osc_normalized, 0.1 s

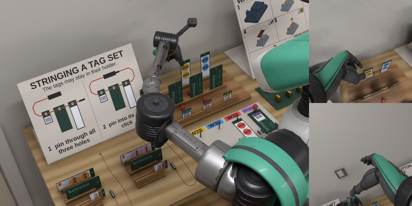R 457 -237 1324, 80 49 -34, 59 -75 31, 96, tips 15 -12 123, 21 106 124, 4 106 125, -13 107 122, -28 104 102. L 610 -149 988, -17 -37 -91, -95 30 5, 7, tips 15 -31 124, 15 -62 125, 6 -44 74, -10 -40 66, -22 -39 59. Camera -266 766 1995, 54 -49 -69, -71 -70 -7

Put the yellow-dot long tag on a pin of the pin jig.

[0.000, 0.000, 0.000, 0.000, 0.000, 0.000, -1.00, 0.000, 0.000, 0.000, 0.000, 0.000, 0.000, 0.000, 0.000, 0.000, 0.000, 0.000, 0.000, 0.000, 0.000, 0.000, -0.007, -0.013, -0.035, 0.000, 0.000, 0.000, 1.00, 0.000, -0.006, 0.000, 0.003, 0.006, 0.000, 0.000, 0.000, 0.000, 0.000, 0.000, 0.000, 0.000, 0.000, 0.000]
